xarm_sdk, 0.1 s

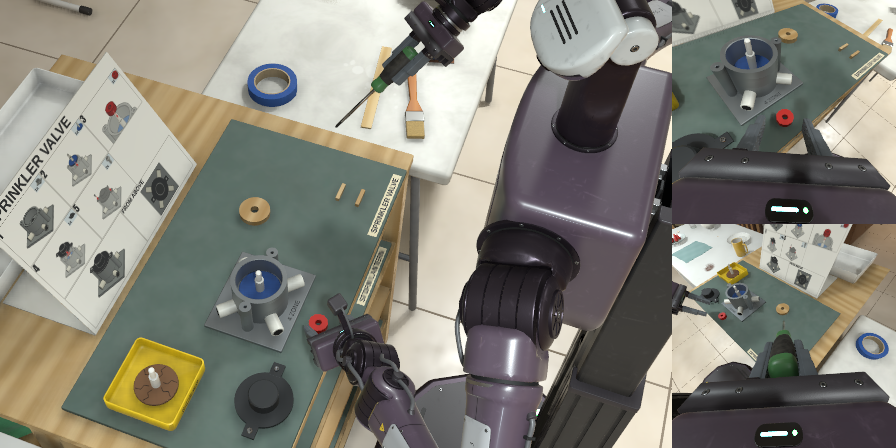R 384 -339 272, 54 55 -64, 71 -70 0, 29. L 351 94 80, 55 -52 -66, -69 -72 0, 53. Base. Camera 91 801 1434, 19 -55 -81, -94 -35 1
right.set_servo_cartesian([383.5, -339.2, 271.8, -179.6, -50.0, 45.1])
right.set_gripper_position(223)
left.set_servo_cartesian([351.1, 94.1, 79.8, -179.9, -49.1, -43.9])
left.set_gripper_position(407)
base.move(0.0, 0.0, 0.0)

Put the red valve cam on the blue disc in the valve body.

right.set_servo_cartesian([383.8, -339.2, 271.9, -179.5, -50.0, 45.1])
right.set_gripper_position(3)
left.set_servo_cartesian([343.9, 95.7, 75.3, -180.3, -48.8, -44.5])
base.move(-0.1, -0.1, 0.0)
